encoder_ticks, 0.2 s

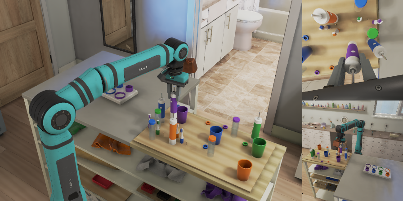R joints 19 -5 95 0 91 -19, 570 -173 1063, 0 0 -100, -1 100 0, 30. Base. Camera -548 -732 1856, 72 43 -55, 51 -86 -1
2261,1986,3125,2047,3080,1826,30,0,0,2048

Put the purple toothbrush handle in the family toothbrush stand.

2217,2045,3033,2050,3114,1851,24,0,0,2048
